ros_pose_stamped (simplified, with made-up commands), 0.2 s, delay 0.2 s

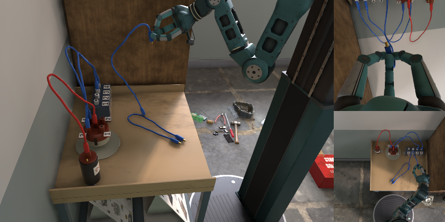R 435 -227 349, 94 5 -34, 17 79 59, 9, tips 0 -12 152, 11 6 149, 12 -7 130. Base. Camera 659 632 705, -26 -74 -62, -96 29 5
pose: {position: {x: 0.4353, y: -0.2272, z: 0.3493}, orientation: {x: 0.251, y: 0.780, z: 0.206, w: 0.535}}
gripper: {position: 0.0091}
thumb: {thumb_x: 0.0000, thumb_y: -0.0122, thumb_z: 0.1516}
index: {index_x: 0.0112, index_y: 0.0065, index_z: 0.1487}
middle: {middle_x: 0.0117, middle_y: -0.0067, middle_z: 0.1299}
base: {forward: 0.0000, left: 0.0000, turn_left: 0.000}

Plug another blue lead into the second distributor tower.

pose: {position: {x: 0.4501, y: -0.2110, z: 0.3313}, orientation: {x: 0.247, y: 0.761, z: 0.233, w: 0.553}}
gripper: {position: 0.0054}
thumb: {thumb_x: 0.0000, thumb_y: 0.0092, thumb_z: 0.1381}
index: {index_x: -0.0091, index_y: -0.0055, index_z: 0.1335}
middle: {middle_x: 0.0114, middle_y: -0.0067, middle_z: 0.1302}
base: {forward: 0.0001, left: 0.0000, turn_left: 0.000}
